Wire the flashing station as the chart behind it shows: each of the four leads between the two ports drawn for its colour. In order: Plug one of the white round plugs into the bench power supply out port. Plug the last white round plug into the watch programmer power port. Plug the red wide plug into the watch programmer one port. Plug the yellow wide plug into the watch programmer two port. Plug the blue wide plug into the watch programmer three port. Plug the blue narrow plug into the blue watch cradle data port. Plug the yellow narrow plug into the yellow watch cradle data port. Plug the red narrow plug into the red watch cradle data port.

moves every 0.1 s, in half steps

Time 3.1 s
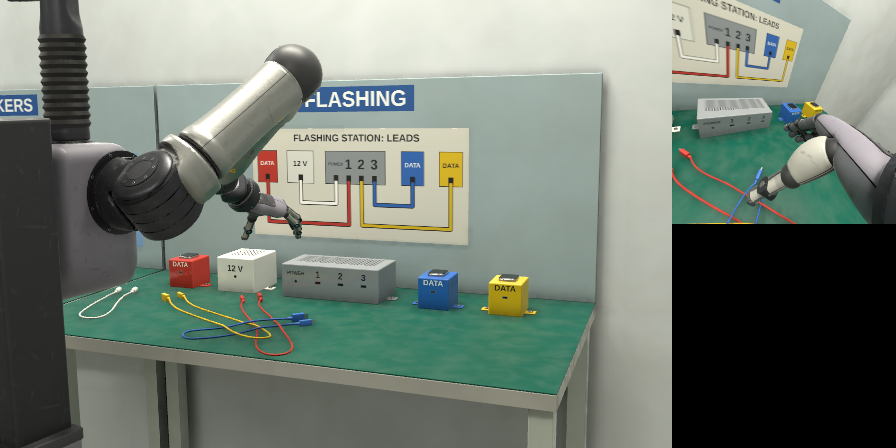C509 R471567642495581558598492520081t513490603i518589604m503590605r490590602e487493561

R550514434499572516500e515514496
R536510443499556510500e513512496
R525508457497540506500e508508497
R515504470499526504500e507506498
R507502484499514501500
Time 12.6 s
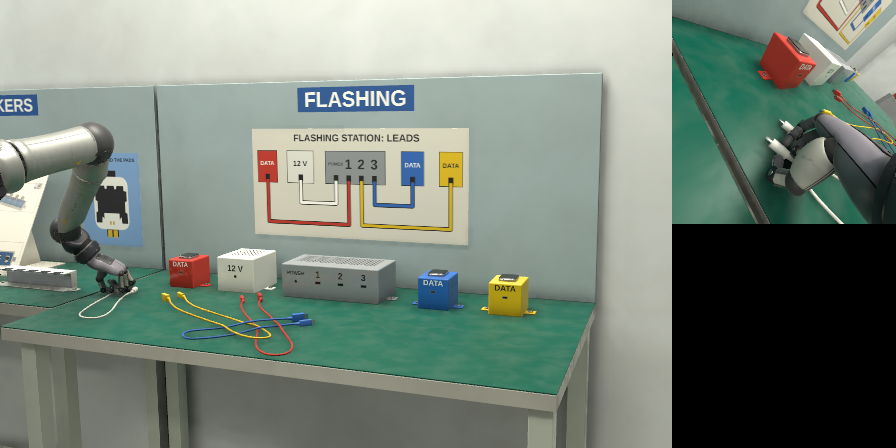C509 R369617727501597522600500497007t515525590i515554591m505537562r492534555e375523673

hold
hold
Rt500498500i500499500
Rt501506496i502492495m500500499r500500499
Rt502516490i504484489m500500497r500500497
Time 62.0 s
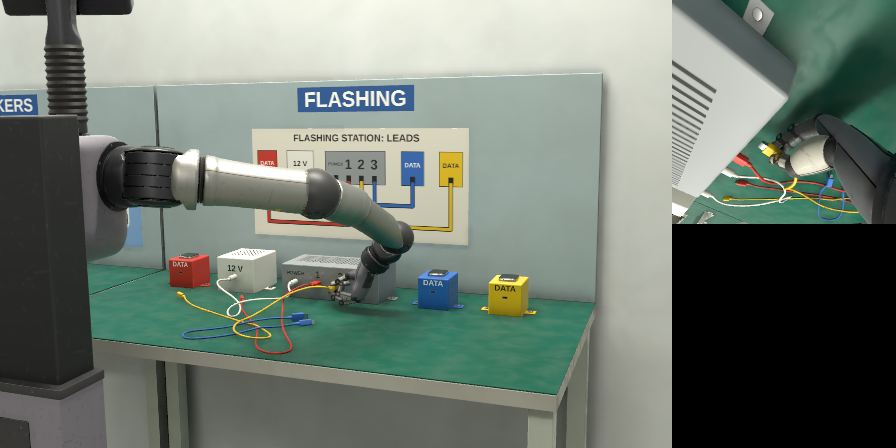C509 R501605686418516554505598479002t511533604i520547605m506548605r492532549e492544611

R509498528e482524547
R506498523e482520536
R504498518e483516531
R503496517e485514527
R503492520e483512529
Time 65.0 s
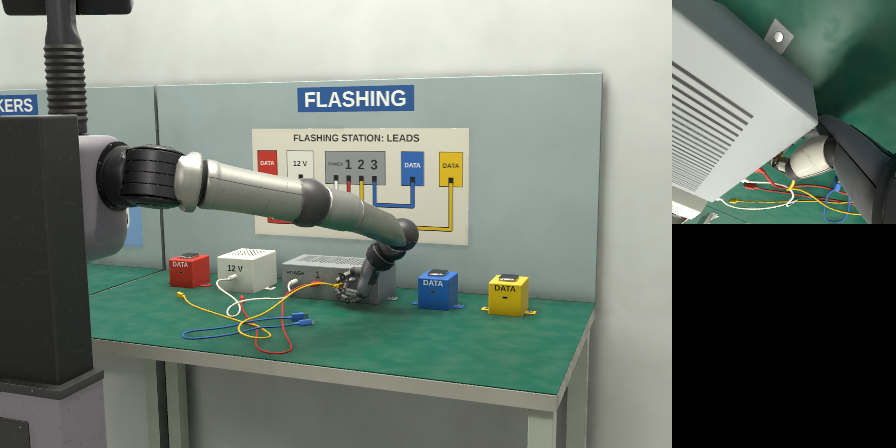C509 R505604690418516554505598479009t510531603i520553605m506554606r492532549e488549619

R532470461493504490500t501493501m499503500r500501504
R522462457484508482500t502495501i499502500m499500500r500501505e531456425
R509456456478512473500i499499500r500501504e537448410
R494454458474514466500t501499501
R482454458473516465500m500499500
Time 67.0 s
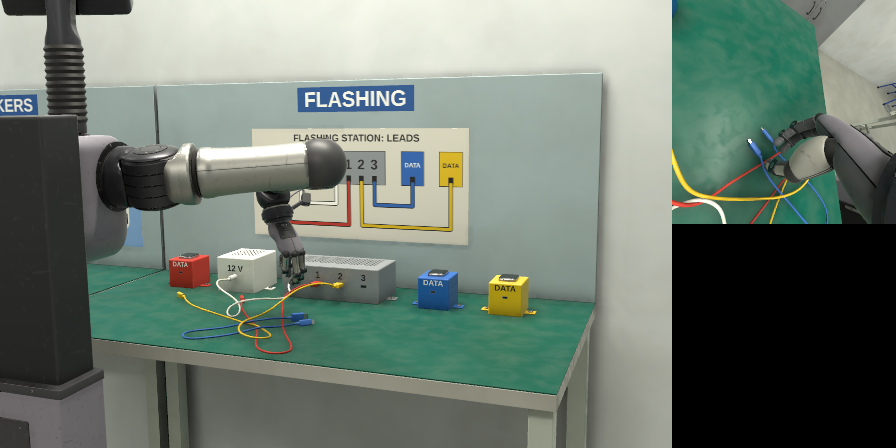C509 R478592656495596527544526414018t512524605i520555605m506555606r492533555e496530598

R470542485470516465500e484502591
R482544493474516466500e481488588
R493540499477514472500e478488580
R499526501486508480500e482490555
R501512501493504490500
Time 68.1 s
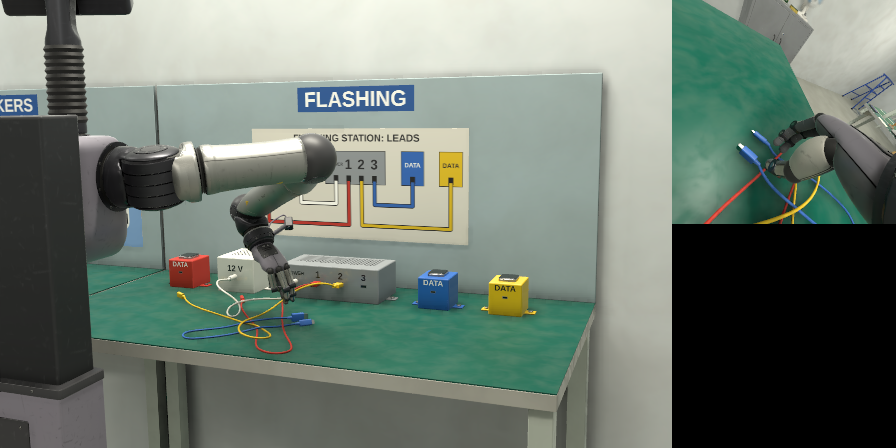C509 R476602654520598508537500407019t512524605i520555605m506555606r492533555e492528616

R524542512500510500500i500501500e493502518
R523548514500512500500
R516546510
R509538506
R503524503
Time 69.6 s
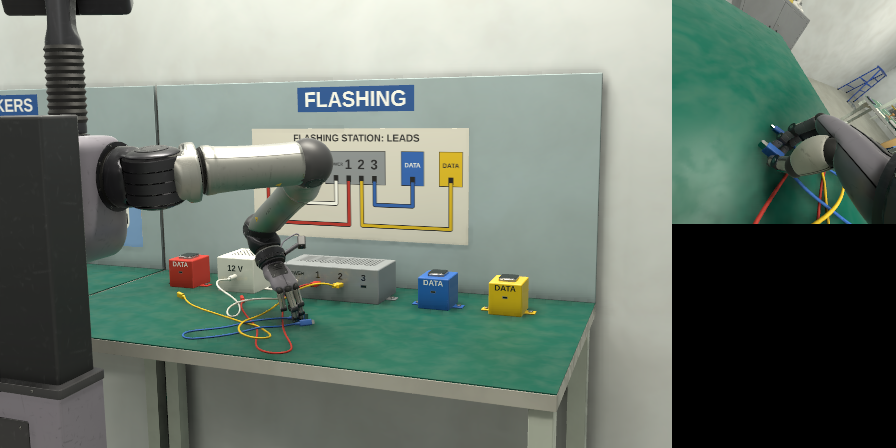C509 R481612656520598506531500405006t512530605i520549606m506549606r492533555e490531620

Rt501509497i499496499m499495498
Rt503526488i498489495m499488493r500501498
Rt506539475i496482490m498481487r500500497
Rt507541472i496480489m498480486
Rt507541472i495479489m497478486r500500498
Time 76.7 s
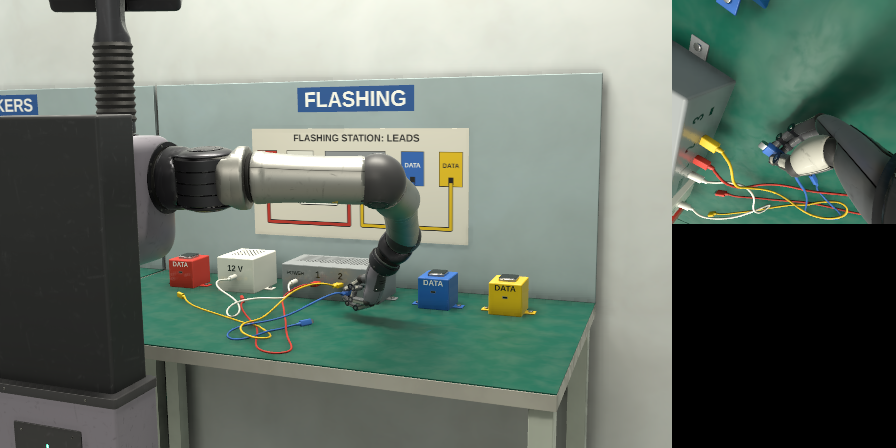C509 R508604667426524562514597479002t512533604i520547605m506548606r492532549e520536580

R504506513
R500500506
hold
hold
hold
R507500518496494501500
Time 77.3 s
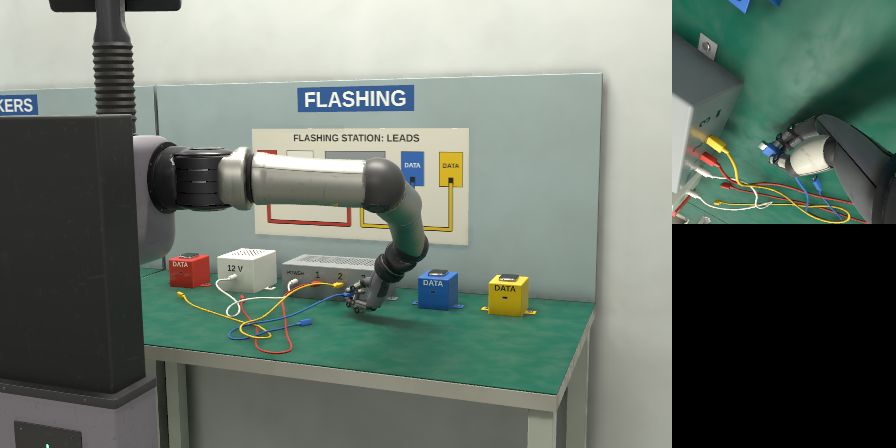C509 R509605669422515561509599487002t512533604i520547605m506548606r492532549e520538582

R515502537493490502500
R521500556493490502500
R522500561
R521498556e487522562
R518498548e487528548
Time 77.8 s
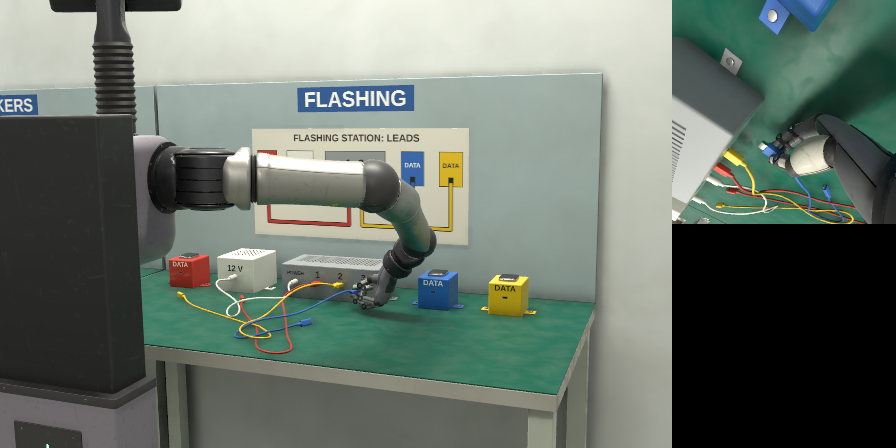C509 R513605678419516557508598484002t512533604i520547605m506548606r492532549e518540596

R513498538e488526538
R510498530e491524533
R506498523
R504498518
R504496515
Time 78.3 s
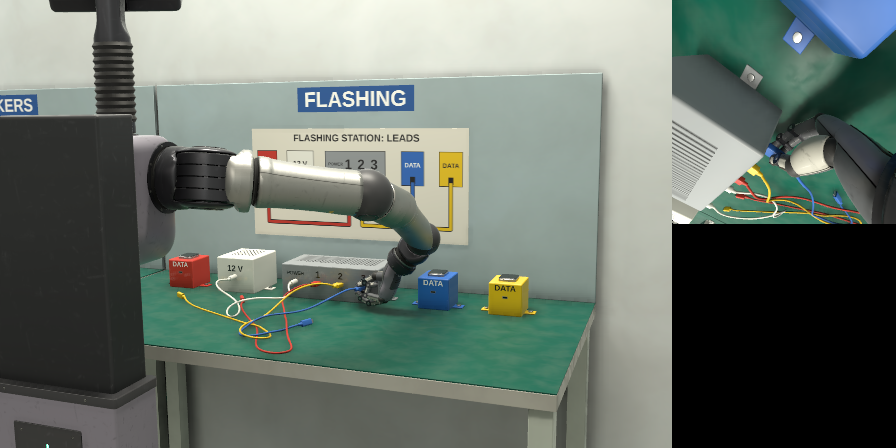C509 R516605684419516557508598483002t511533604i520547605m505548606r492532549e516544602

R503494520
R503492523
R506490525
R506488528
R506488531
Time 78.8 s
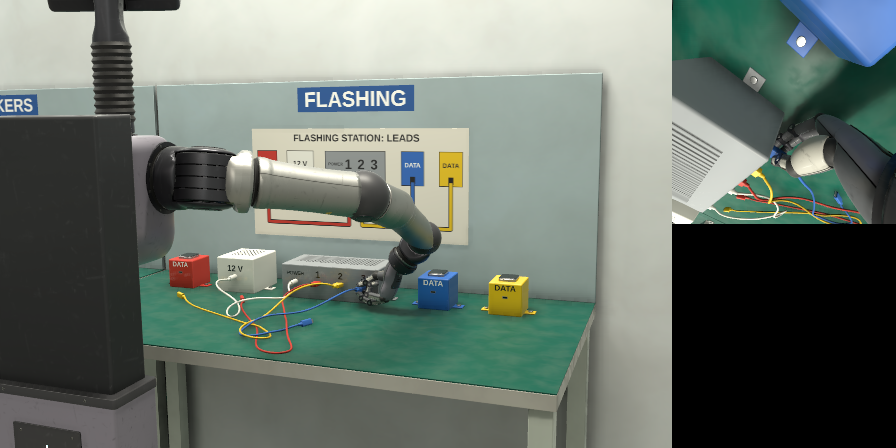C509 R517605686419517556508598483002t509534604i520547605m505549606r492532549e515545605

Re495508517
R502490521
hold
hold
hold
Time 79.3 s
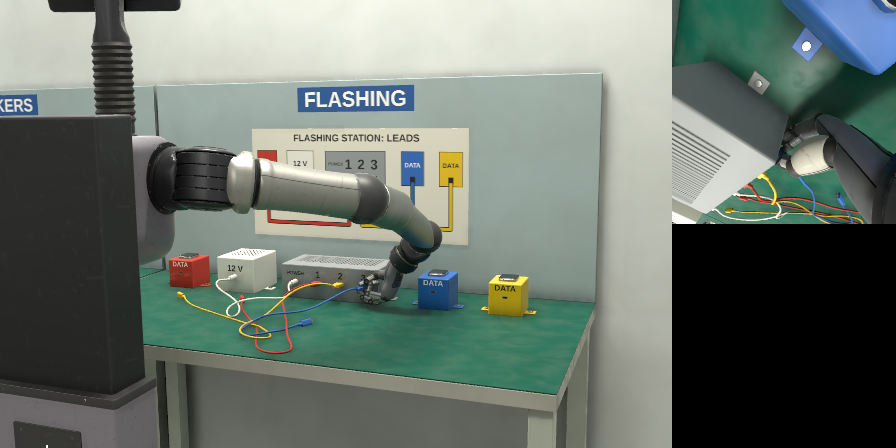C509 R517605687419517556508598482002t508534603i520548605m505549606r492532549e514546606

R499492507
R494494497
R493496493
R493496490
hold
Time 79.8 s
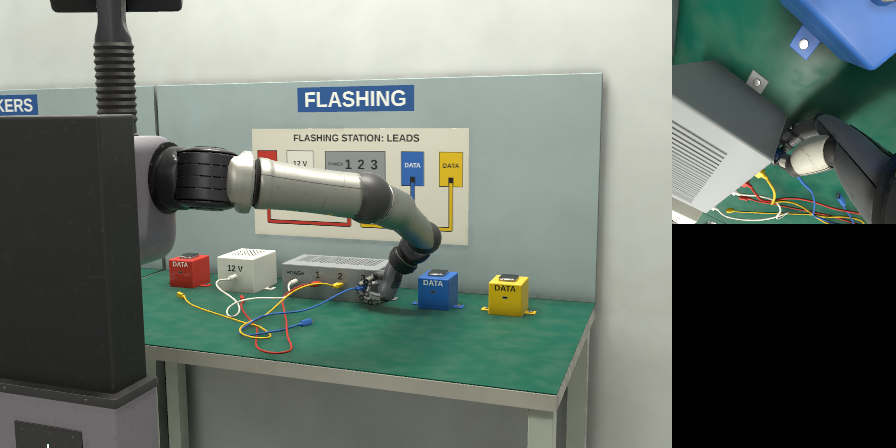C509 R517605686419516557508598483002t510534604i521548605m506549606r492532549e515545603

hold
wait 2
R494498497t504522490i497489496m499487494
R496498499t499500500i500499500m500499500
Rt500499500i500501500m500501500
R499496499t500498500i500502500m499503500
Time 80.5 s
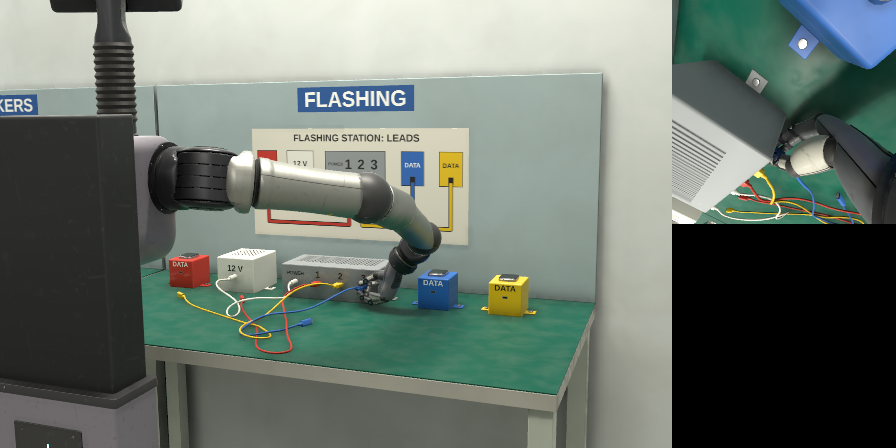C509 R517605686419516557508598484006t511532604i521549606m506550607r492532549e515545603

R506494491t500497499i500503499m499503499
R518492481t500492500i500507499m499506499r500500502
R531486468497502497500t501492500i500507499r500501504
R536482457496504493500t501495500i499504500m500502499r500501505
R530478454488508483500t501498500i499500500
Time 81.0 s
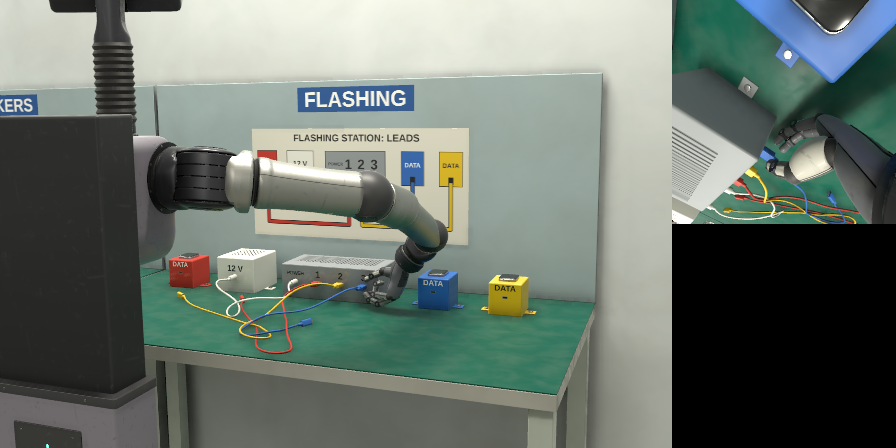C509 R520604683420517557509598483019t511525604i521556605m505556606r492532551e516544600

R522474452483514475500t501500500r500501503
R509470453477518469500m500499500
R501470453477520466500
R492468453477520466500
R484466454478520465500
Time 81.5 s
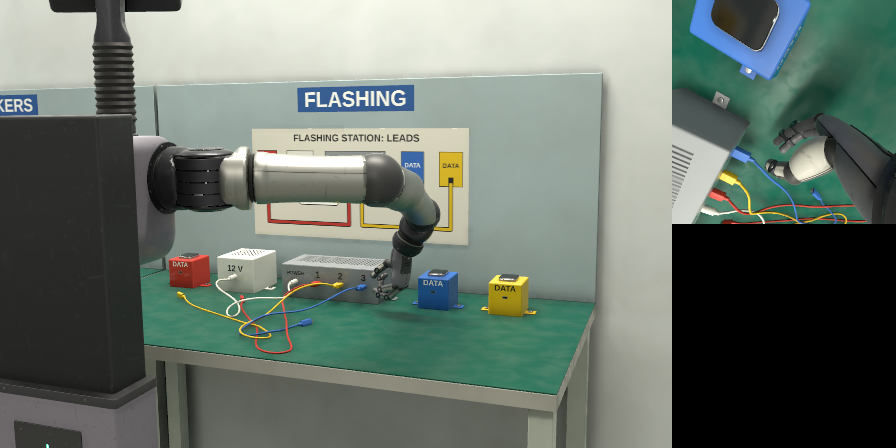C509 R524599672433542562526591467019t512524604i520555605m505555605r492533555e519535586

R475464454475520465500
R468464455475520465500
R465466458478518468500
R466470464483516472500
R476478476488510480500
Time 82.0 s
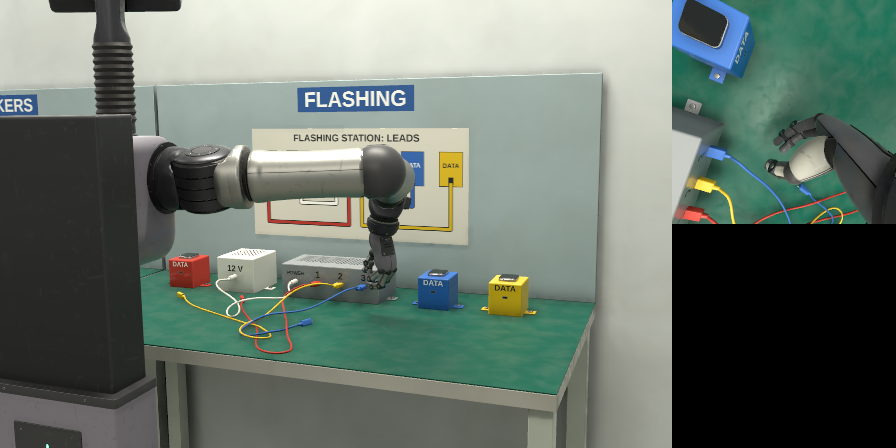C509 R519593663454565561540576449019t512524604i520555605m505555605r492533555e519531575

hold
R494496497497502497500
R497498500
hold
hold
Rt500499501i500501501m500499500
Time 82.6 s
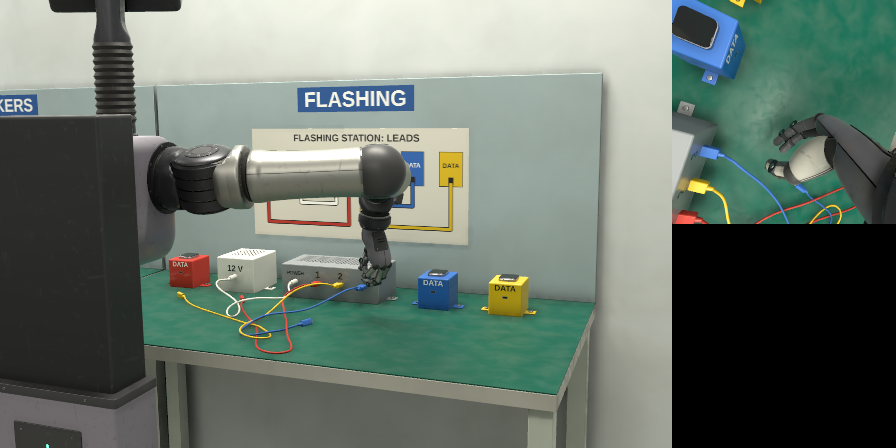C509 R518592662459568560542573446019t512524604i520555605m505555605r492533555e519531574

Rt500492502i499510502m499493495
Rt500480502i497522502m499482480
Rt500471499i496528499m500482465
Rt501473497i494524496m501489467
Rm501499478
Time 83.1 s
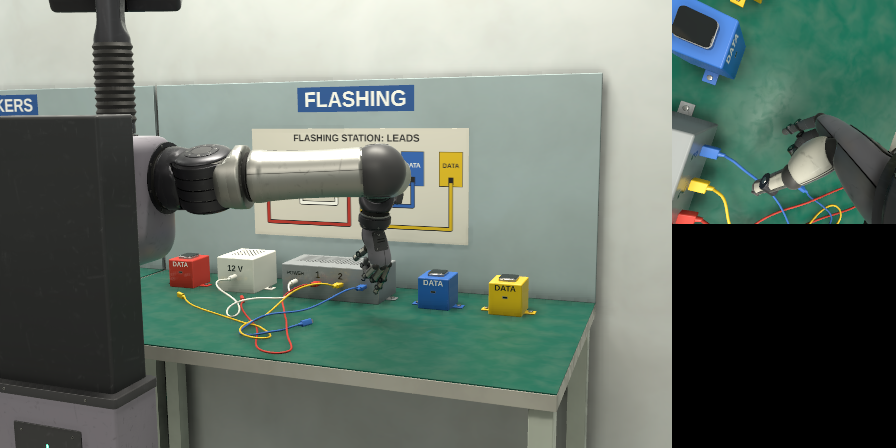C509 R518592662458568560542573446053t512495604i515585605m505536570r492533555e519531574

Ri497506498m500501490
Rm500500495
hold
Rm500500499
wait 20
R486498495t500503501i500496501
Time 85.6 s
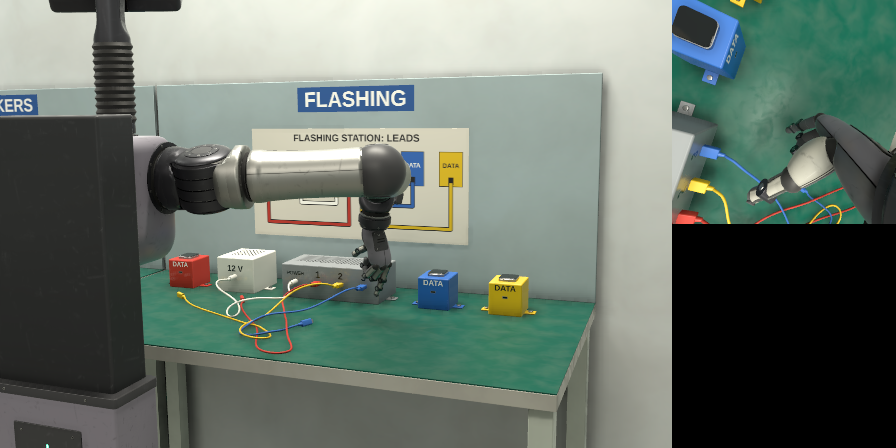C509 R518592662458568560542573446060t513490603i513589604m505537563r492533555e519531574

R470498488499500499500t500509499i499489497
R450496479496504493500t500514495i500484490
R433494471491508486500t500515489i500485487
R415496464486512478500t500512488i501489490
R402498460480516472500t500511491i501490495
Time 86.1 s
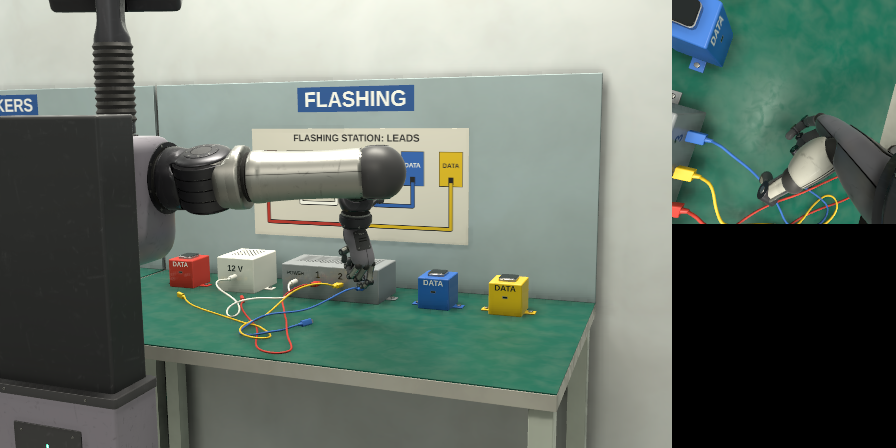C509 R508592657465573559544568442033t513507595i513569593m505537563r492533555e519531572

R396500460476518468500t501511496i501490499
R400504462475520465500t501510498i501489500
R409508464477520464500t501510499i500495500e500484589
R419512469477522464500t500505500i500499500
R430516474475522465500t500502499i501495498m500500499r500500499
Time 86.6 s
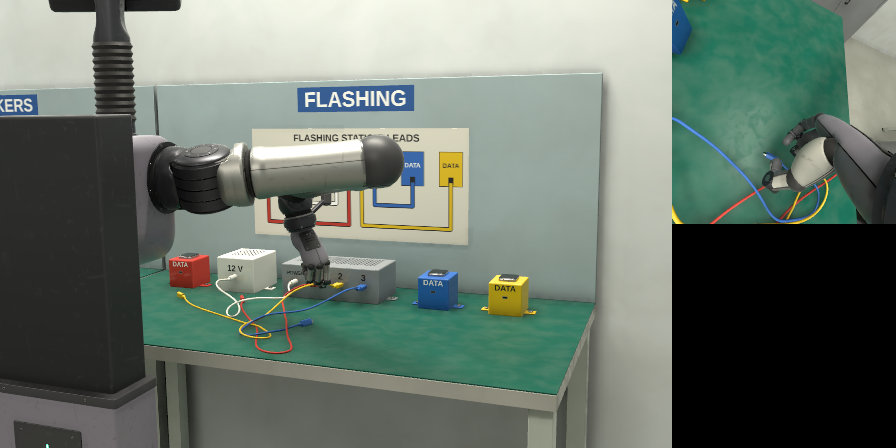C509 R489593649492587548549545425013t514521590i514558592m505537563r492533555e519528586

R439520480475522465500t499496500i500498500m500500499r500500501
R450526482475520465500t500501500m501500500
R459530488475520465500t500504499i500496499m501500500r500501500
R470534493475520465500t501514495i502487494m500500498r500500498e449504615
R480538497475520465500t500501499i500498499m499500500r500500499e441504610
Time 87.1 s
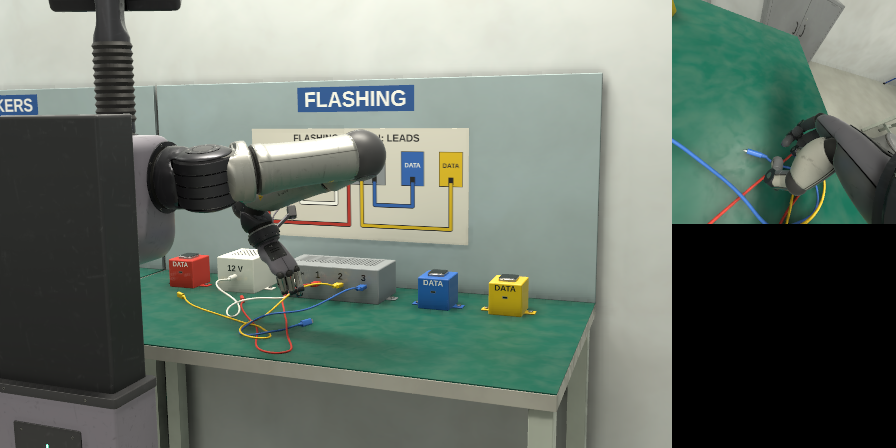C509 R480599645521593531545519413006t514525589i515551590m506537562r492534555e512527612

R490538502477520466500t500498501i499505502r500500501e439500597
R497534503481516471500r500500501e446496579
R501522504488512480500m500500501e461496551
Ri500501500
R500504500
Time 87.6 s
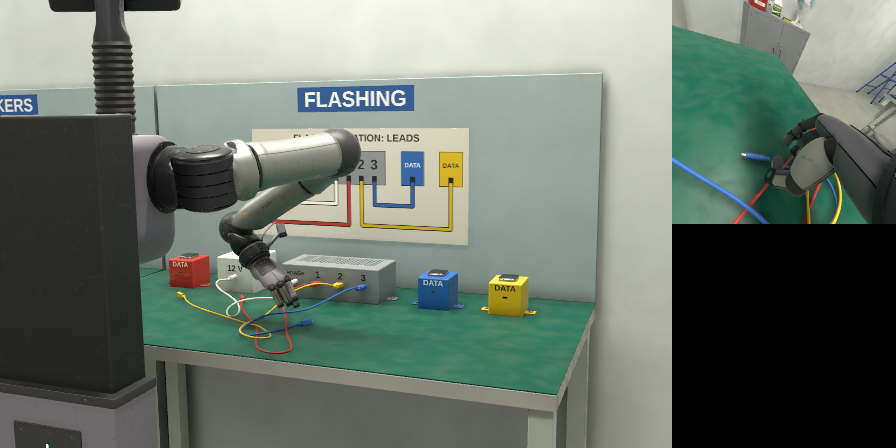C509 R480605645540590517537501407010t514523590i514556592m505536562r492534555e503527626

R499500499499500499500
hold
hold
hold
R507508501500484500500e492484506
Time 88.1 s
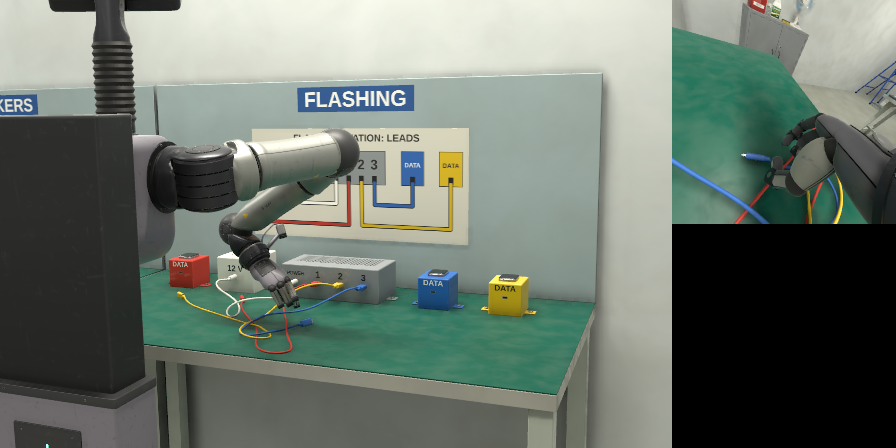C509 R480605645541590516537500407010t514523590i515555591m505536562r492534555e502527627

R516518504500468500500e490480507
R520524505500456500500
R520526505500452500500
R516528504500452500500
R513530504500454500500
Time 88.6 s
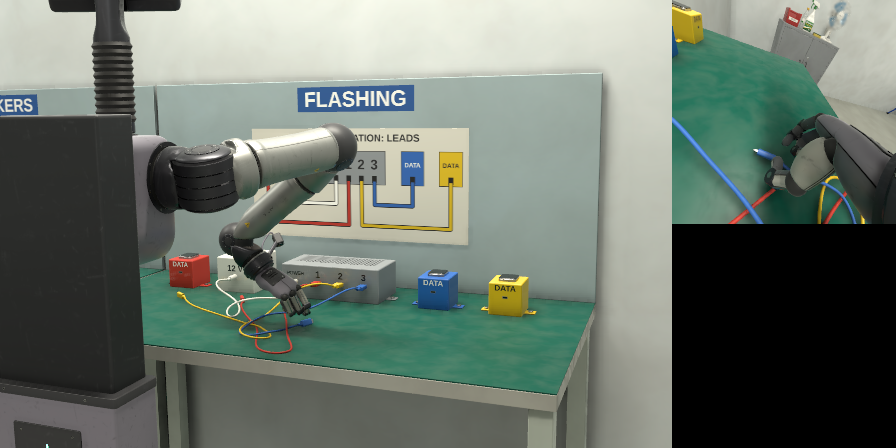C509 R484610647535590526561500421010t514523590i515555591m505536562r492534555e501524628

R509532503500468500500
R504530501500482500500
R503522500
hold
hold
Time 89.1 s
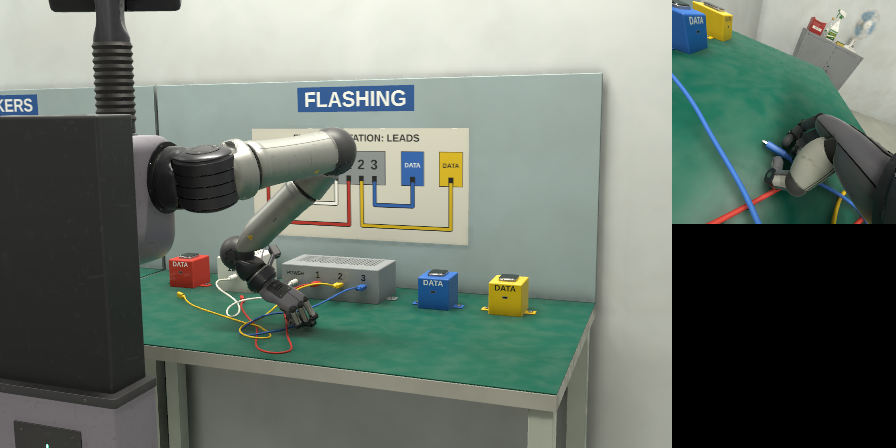C509 R485616647531590531572500430010t514523590i515555591m505536562r492534555e501526628

hold
hold
Rt500505500i500495500
R500498500
hold
Ri501495500
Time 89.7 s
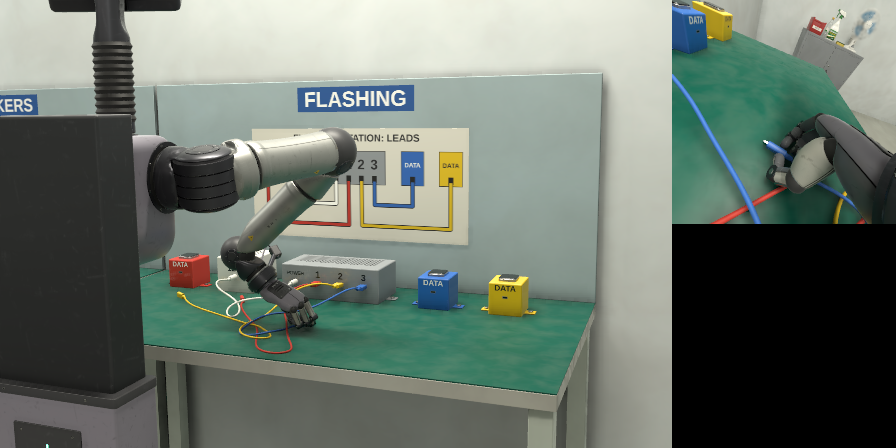C509 R486616647531590531572500430003t514528590i515551592m505536562r492534555e501526628

R499500501i501495500
Rt500497500
Rt500496500i500495500
Rt501503499i500496498
Rt502515493i502488492m500500498r500500498
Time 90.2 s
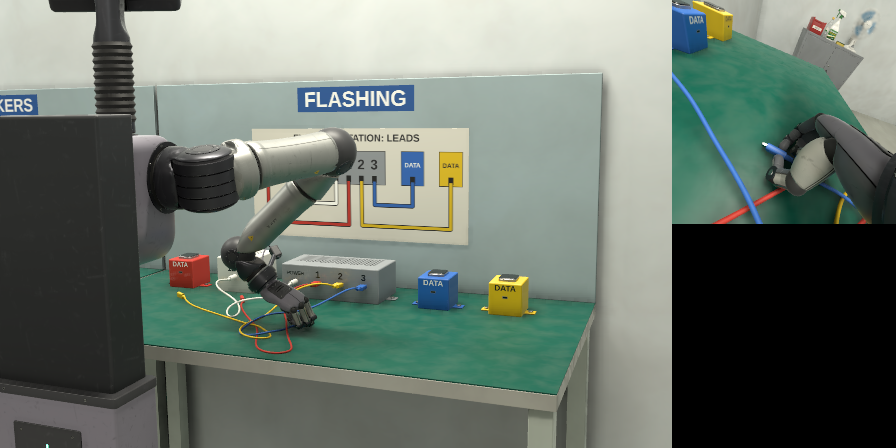C509 R486616647531590531572500430001t514527590i516545591m505536562r492534555e501526628

Rt503523487i504482485m500500497
Rt503522485i505481482r500500497
Rt503523485i505478481m500500497
Rr500498496
hold
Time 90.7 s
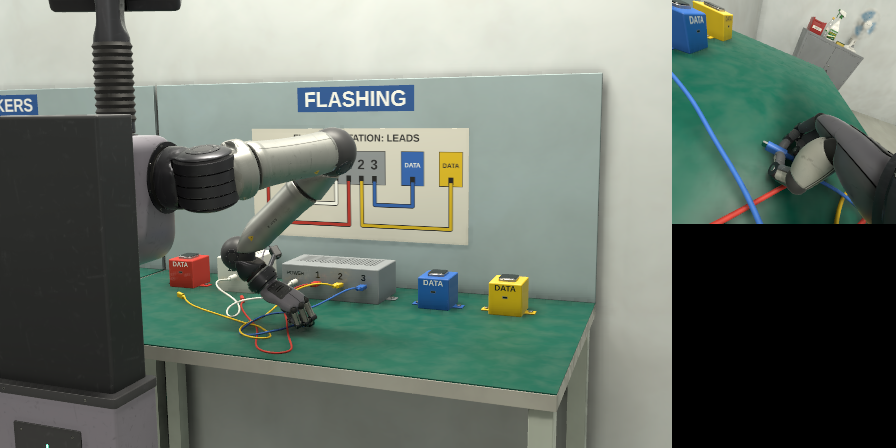C509 R486616647531590531572500430000t515530590i516546592m505537558r492533552e501526628

hold
hold
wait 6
R499484499
R499466499
R500442500503500503500
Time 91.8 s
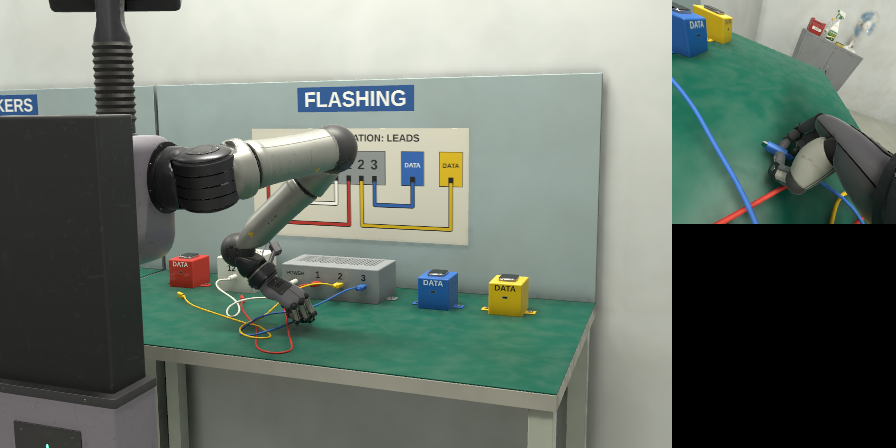C509 R486613647531590531572500430000t515530590i516546593m505536558r492532549e501525628

R499424499504498507500
R499412499507498513500
R499408499510498515500
R499416499510498515500
R500430500509498514500
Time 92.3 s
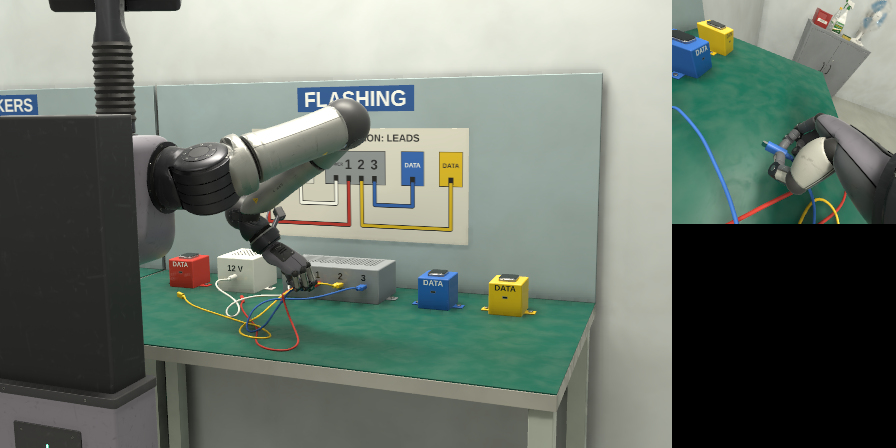C509 R486596647522590537572511431000t515530590i516546593m505536558r492532549e507513616

R499456499506498508500
hold
R497492500
hold
hold
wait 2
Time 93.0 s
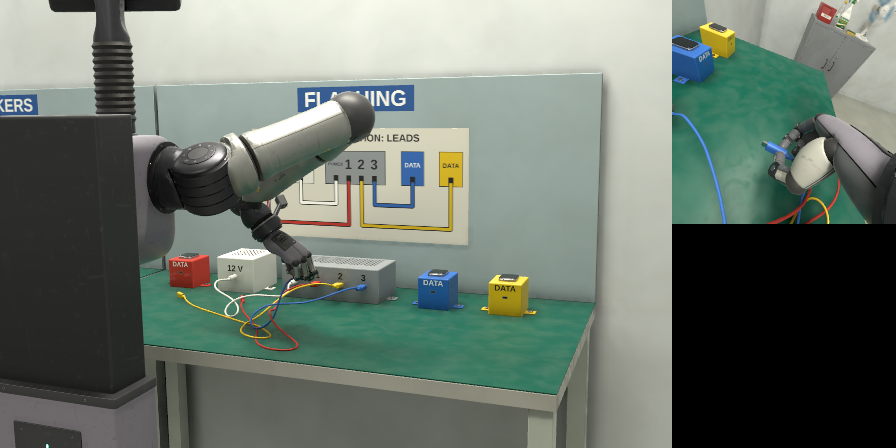C509 R486592647519590539572514432000t515530590i516546593m505536558r492532549e509510611

B498495500
B494483500
B489468500
B484456499
R507500493 B481449499
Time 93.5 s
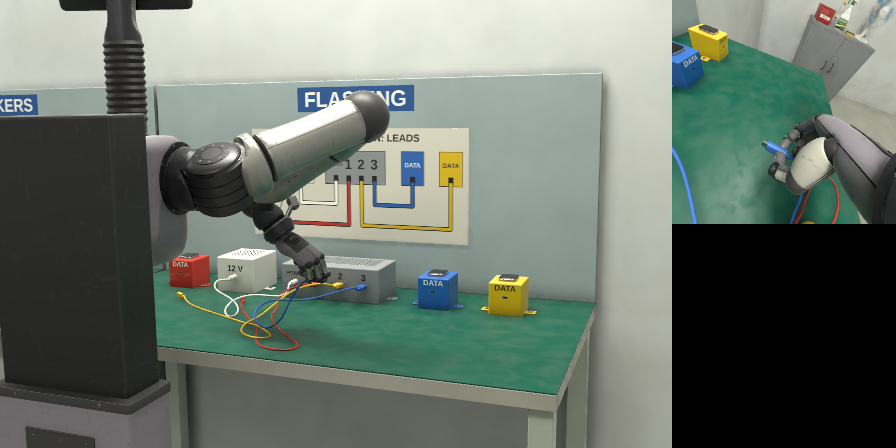C509 R495592639520590539572513432000t515530590i516546593m505536558r492532549e518510602

Re506506494 B481446499
B483449500
B485458500
R496498504500500500500 B489470500
B494485499
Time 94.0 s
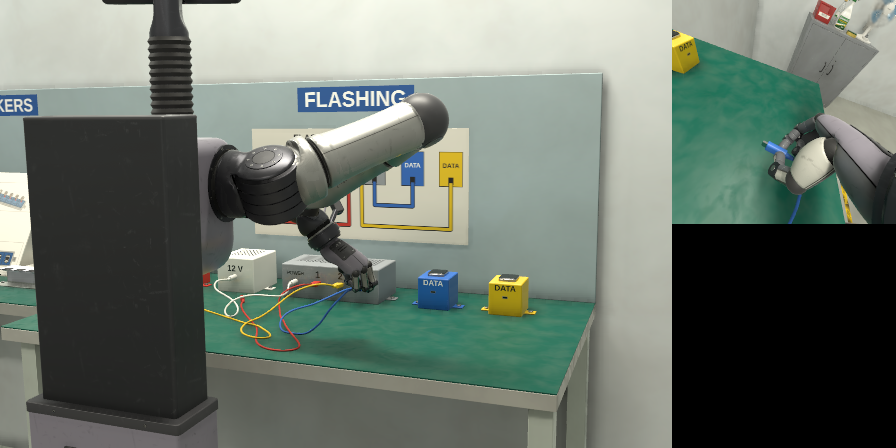C509 R515592621519590539572514432000t515530590i516546593m505536558r492532549e538511585

R493498504
hold
hold
hold
hold
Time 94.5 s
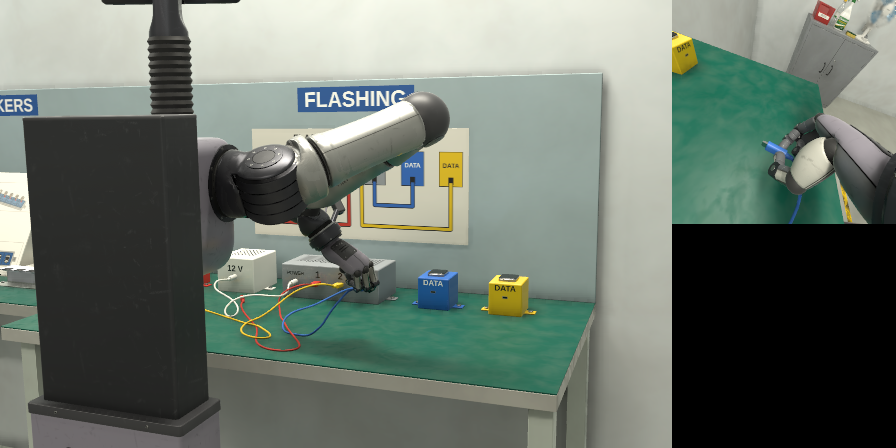C509 R515592621519590539572514432000t515530590i516546593m505536558r492532549e538511584

hold
hold
hold
hold
R510502510503498506500
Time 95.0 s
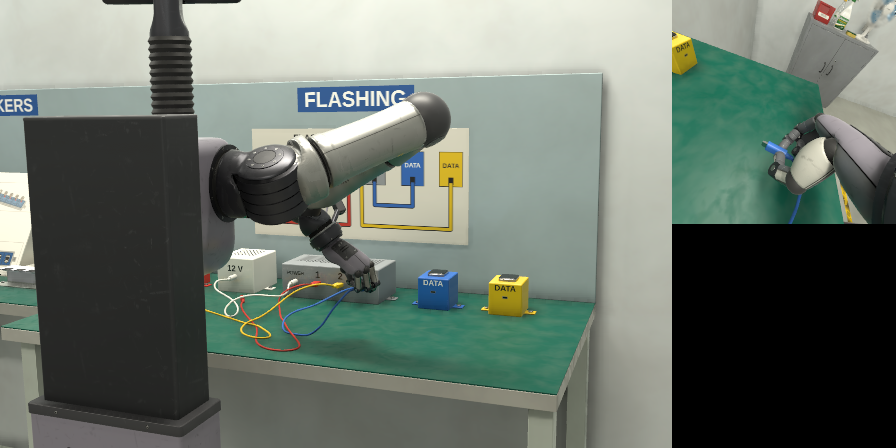C509 R515592621519590539572514432000t515530590i516546593m505536558r492532549e539511584

R522504524507498513500
R536510541514496522500
R549514553520494531500
R557516561523494536500
R562518566526492539500
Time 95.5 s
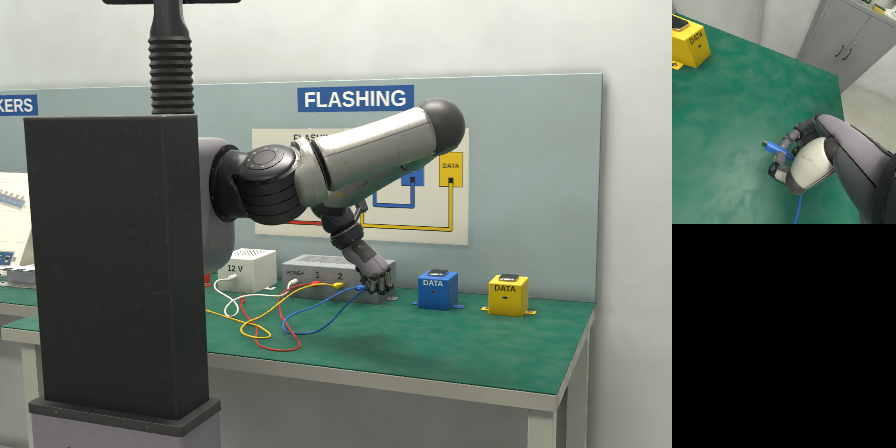C509 R522594629503588548570532436000t515530590i516546593m505536558r492532549e544514573

R560518564527492541500
R559520563529492542500
R556520560527492543500
R553518557527492543500
R549520556527492543500
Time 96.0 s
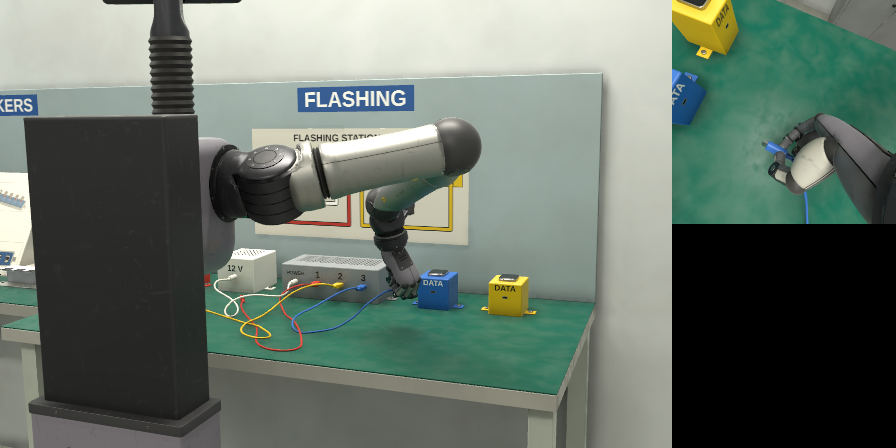C509 R533598643475574562558563448000t514530590i516546593m505536558r492532549e547522562

R545518555529492542500
R543520550529492542500
R537520548529492542500
R535520545529492542500
R532520542529494542500
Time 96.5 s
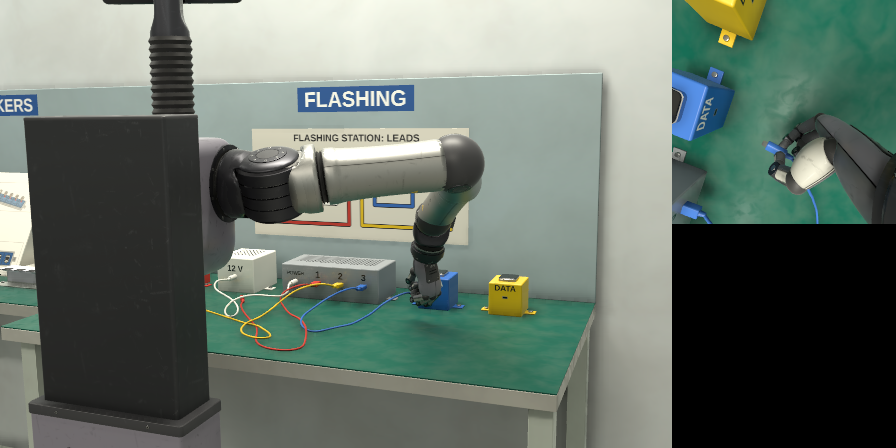C509 R541602653452550572538586466000t514530590i516546593m505536558r492532549e548528562

R529520539529494542500
R526520536527494541500
R520520534526492539500
R516518529523494534500
R509512523517496522500
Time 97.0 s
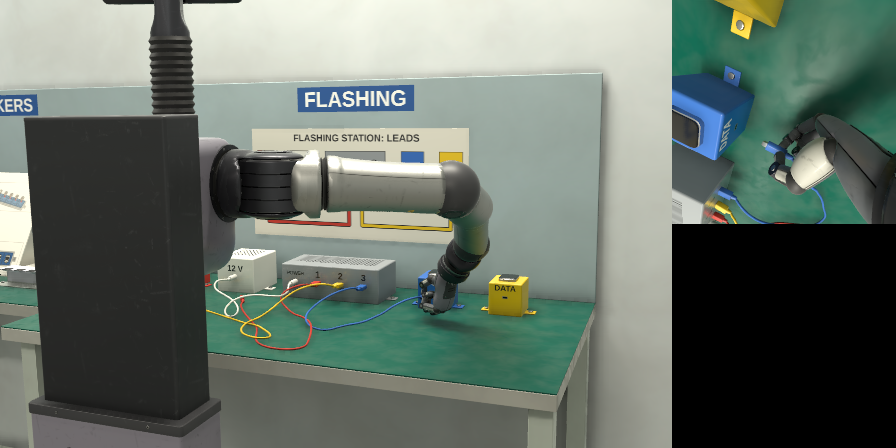C509 R546606661438520576512598484000t514530590i516546593m505536558r492532549e547539567

R506504514510498513500
hold
hold
R497498500
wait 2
R500500511501498499500
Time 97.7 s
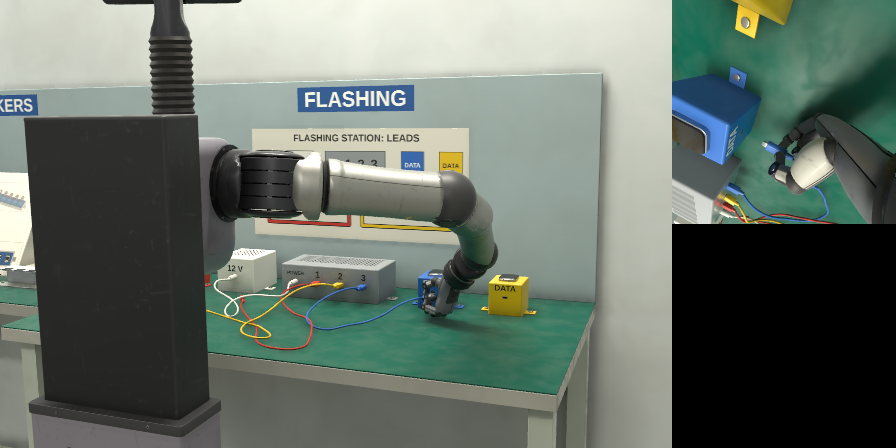C509 R547606663437514576507599488000t514530590i516546593m505536558r492532549e547542569

R506502523504498499500e492520517
R509502531504498499500e489524528
R510502530e489526528
R509498525e490520527
R507498521e490516521
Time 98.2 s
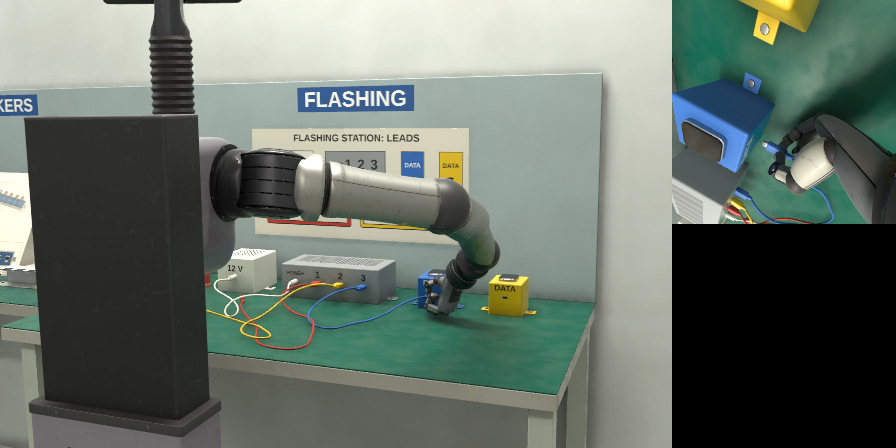C509 R549607668436512576508599490000t514530590i516546593m505536558r492532549e545546574

R506498517e492514517
R503498514
R503496511497500500500
R503496511
hold
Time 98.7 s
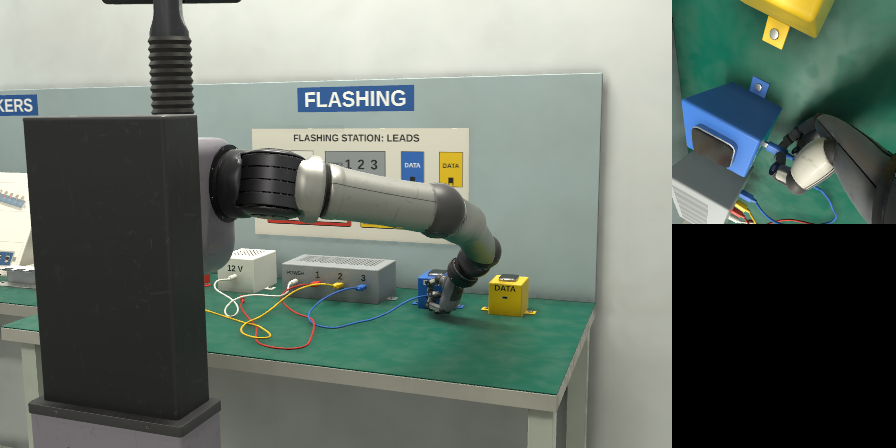C509 R550607670436513575507599489000t514531589i516546593m505536558r492532549e544548578

hold
hold
hold
R503496511499502501500
R503494514496502501500
R504494518
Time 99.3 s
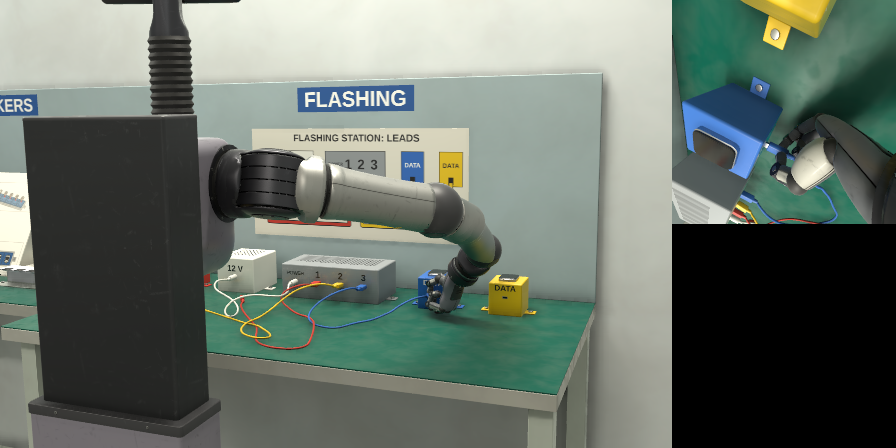C509 R550607671436514575507599487000t513531589i515546593m505536558r492532549e543548579

R505492521494502503500
R506492525494500503500
R507492527494502503500
hold
hold
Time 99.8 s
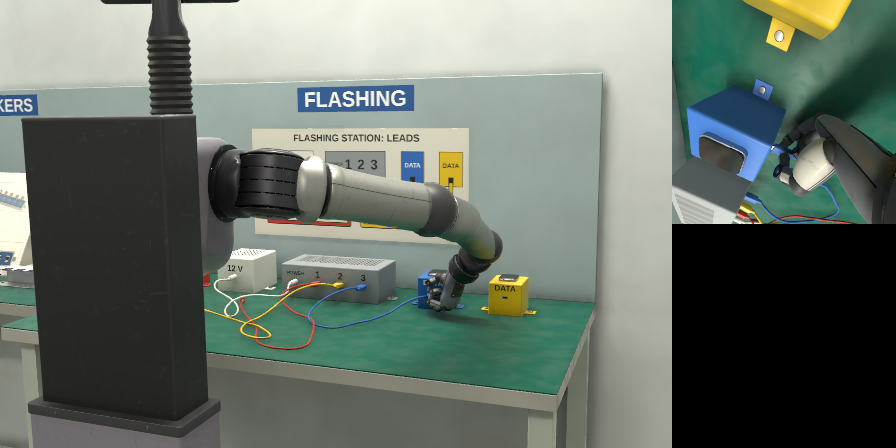C509 R551606672436516575505598483000t509532588i515546593m505536558r492532549e541548583

hold
hold
R503494514501500499500
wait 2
R504492515
hold
R502494518500502500500
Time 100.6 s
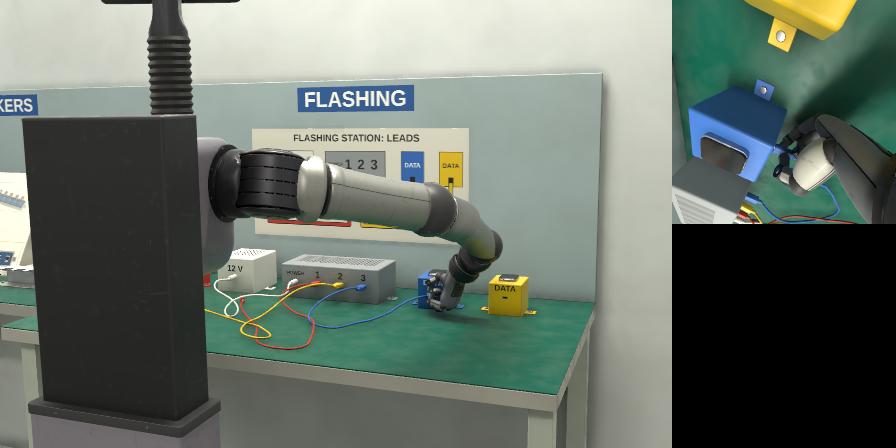C509 R551606673436516575505598483000t509532588i515546593m505536558r492532549e541548584

R503494520
hold
R506494520500500500500
hold
hold
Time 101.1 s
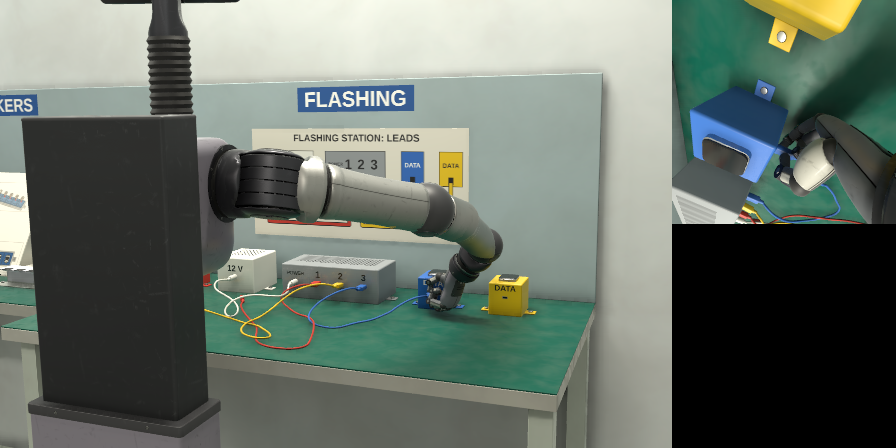C509 R551606673436516575504598482000t509532588i515546593m505536558r492532549e540549585

hold
hold
hold
R500496503507500496500
R497498492511500494500
R491500480514500494500
